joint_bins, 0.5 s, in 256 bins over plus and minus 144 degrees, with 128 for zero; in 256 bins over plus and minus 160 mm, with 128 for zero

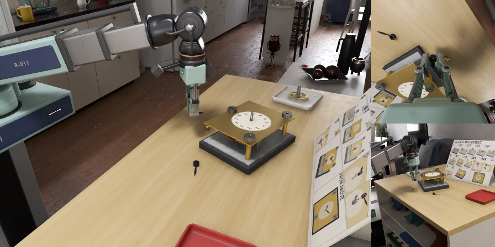R joints -21 103 86 91 0 -103 157, 631 221 101, 0 0 -100, -70 71 0, 15. Torso joints 558. Base. Camera 996 -444 489, -44 75 -50, 87 50 -1

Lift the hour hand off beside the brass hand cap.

128 123 121 121 128 133 128 0 128 128 128 128
